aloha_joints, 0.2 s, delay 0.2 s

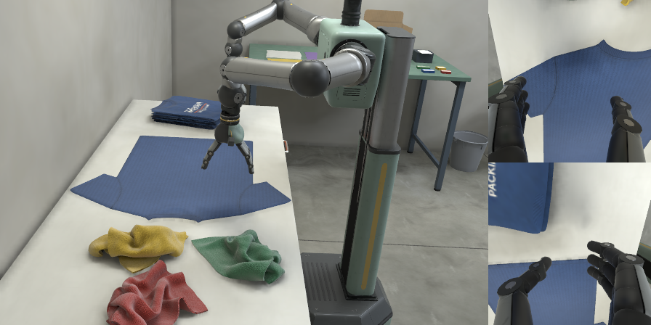R joints 115 60 -124 115 -74 6 -37, 460 -340 953, -1 -1 -100, -100 1 1, 56, tips 0 -38 145, 23 36 146, 0 36 146, -23 36 146. L joints 102 63 -106 114 -83 2 -39, 461 344 954, 0 0 -100, 100 1 0, 126, tips 0 76 145, 23 -74 147, 0 -74 147, -23 -74 147. Torso joints 755. Base. Camera 447 1805 1625, -2 -91 -41, -100 0 5
[1.778, 1.107, -1.848, 1.997, -1.452, 0.040, -0.681, 1.00, 0.000, 0.076, 0.145, 0.023, -0.074, 0.147, 0.000, -0.074, 0.147, -0.023, -0.074, 0.147, 2.015, 1.050, -2.170, 2.011, -1.298, 0.108, -0.652, 0.44, 0.000, -0.038, 0.145, 0.023, 0.036, 0.146, 0.000, 0.036, 0.146, -0.023, 0.036, 0.146, 0.755, 0.000, 0.000, 0.000]

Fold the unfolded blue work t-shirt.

[1.779, 1.107, -1.847, 2.000, -1.452, 0.040, -0.678, 1.00, 0.000, 0.076, 0.145, 0.023, -0.074, 0.147, 0.000, -0.074, 0.147, -0.023, -0.074, 0.147, 2.016, 1.053, -2.170, 2.012, -1.298, 0.107, -0.654, 0.44, 0.000, -0.039, 0.145, 0.023, 0.035, 0.147, 0.000, 0.035, 0.147, -0.023, 0.035, 0.147, 0.755, 0.007, 0.012, -0.008]
